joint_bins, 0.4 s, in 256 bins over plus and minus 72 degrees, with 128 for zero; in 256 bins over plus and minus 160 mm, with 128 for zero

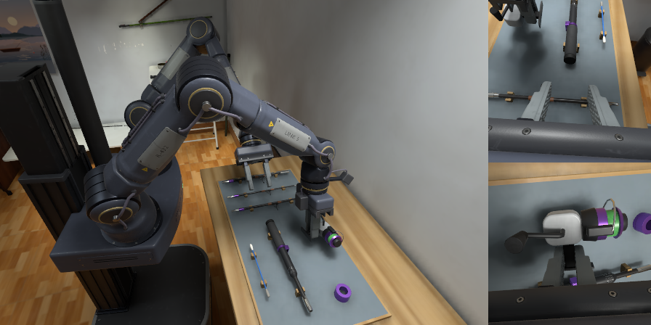R joints -15 44 -16 84 -30 58 12, 546 -241 64, 2 -28 -96, 16 -95 28, 13. L joints 2 41 26 113 35 16 81, 431 -76 94, 12 -75 -65, -99 -16 0, 46. Torso joints 455. Base. Camera 303 -698 636, 10 80 -59, 99 -11 1

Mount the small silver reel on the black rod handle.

145 126 135 114 142 143 104 1 113 138 124 118 130 123 134 109 128 128 128 128
